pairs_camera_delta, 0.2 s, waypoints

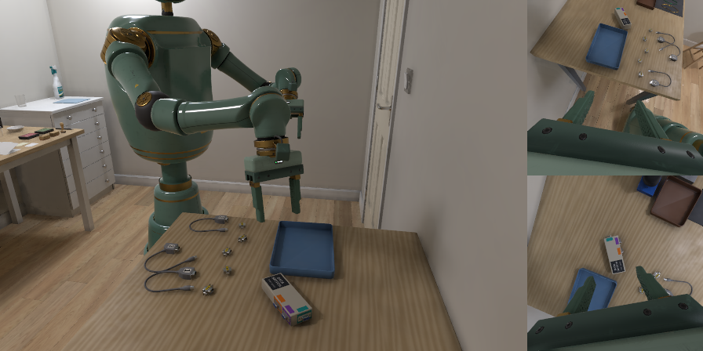R 31 75 753, 10 98 18, -90 17 -41, 72. L 77 -137 1213, -5 96 -28, -100 -2 10, 72. Camera 559, -1 -93 -36

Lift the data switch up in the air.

R: position x=+0 y=+22 z=+9 rotation rx=+0.0 ry=+0.1 rz=+0.0 | L: position x=+0 y=+21 z=+9 rotation rx=-0.2 ry=-0.1 rz=+0.4
